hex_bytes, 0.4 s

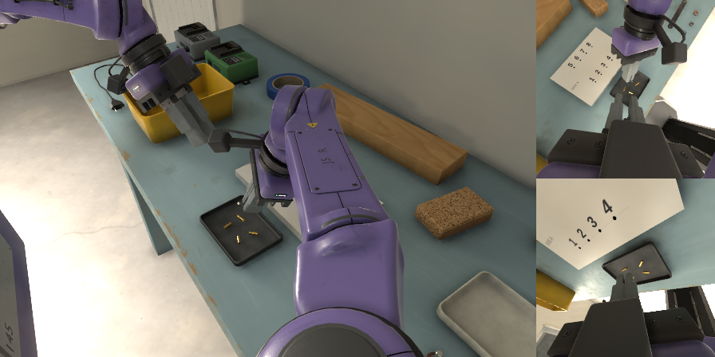R -44 451 450, -37 90 23, 12 29 -95, 4. L -117 345 498, 49 82 -29, -51 0 -86, 14. Camera 1332, -3 66 75, 100 4 0

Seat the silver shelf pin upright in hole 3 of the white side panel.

7EA8257D08CB59ECACFFB8FB84DA0C800800800D9F
